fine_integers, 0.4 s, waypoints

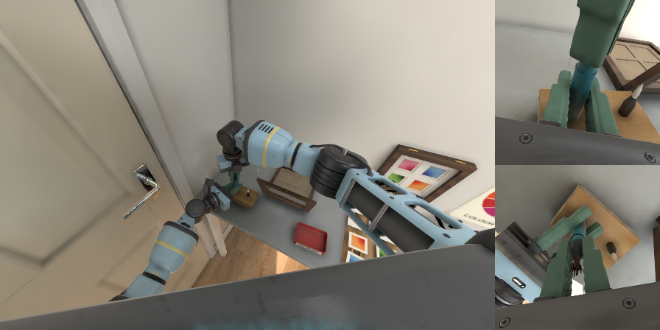R 551 -20 123, 0 1 -100, 26 -96 -1, 12. L 560 -31 66, 61 -77 -18, -79 -62 1, 16. Base. Head -8 45. Camera 116 -11 629, 70 -10 -71, -14 -99 0
55131,-1958,12290,-31046,-4148,-59,1213,55977,-3073,6587,18551,-8866,15350,1570,0,0,0,-1386,7848

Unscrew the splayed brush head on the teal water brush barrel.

55149,-1981,12222,-31188,-1588,-59,2212,55989,-3156,6590,18519,-8832,15460,839,-14,1,-2,-1380,7847
